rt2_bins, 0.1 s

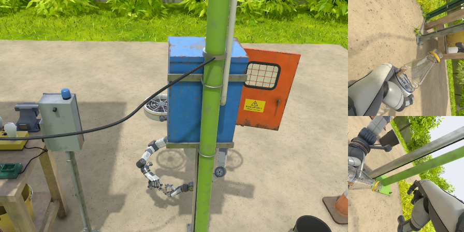R 338 -349 346, 53 6 -85, 43 84 33, 39, tips 14 10 115, 15 84 116, 7 44 74, -10 40 66, -21 39 60. L 211 -274 212, -55 -83 0, -64 43 64, 22, tips 15 -23 123, 20 -66 124, 4 -53 124, -13 -56 120, -28 -88 109. Camera 1777 -324 2029, -82 5 -57, 4 100 3

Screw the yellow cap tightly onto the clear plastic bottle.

0 126 122 142 126 142 129 151 129 128 128 128 128 128 128 128 128 128 128 128 128 128 128 131 130 133 122 117 128 238 128 128 128 128 128 128 128 128 128 128 128 128 128 128 128
